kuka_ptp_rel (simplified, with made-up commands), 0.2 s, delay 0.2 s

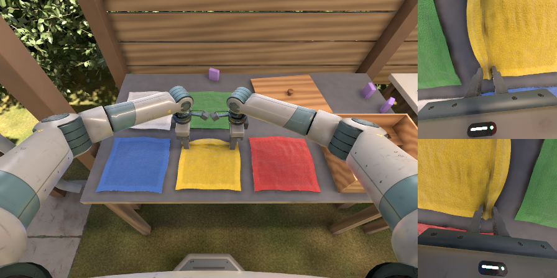R joints 57 21 -79 79 60 -82 -33, 630 -101 16, 1 1 -100, 100 0 1, 24. L joints 59 20 -82 77 -118 81 -33, 634 96 16, 0 0 -100, -100 0 0, 25. Torso joints 842. Base. Head 0 54. Camera 129 0 757, 58 0 -81, 0 -100 0

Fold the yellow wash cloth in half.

R: PTP_REL {A1 -0.16, A2 0.19, A3 -0.06, A4 0.75, A5 -0.27, A6 -0.08, A7 0.54}
R: GRIP(12.4)
L: PTP_REL {A1 -0.04, A2 0.04, A3 0.00, A4 0.16, A5 0.28, A6 0.23, A7 0.05}
L: GRIP(12.4)
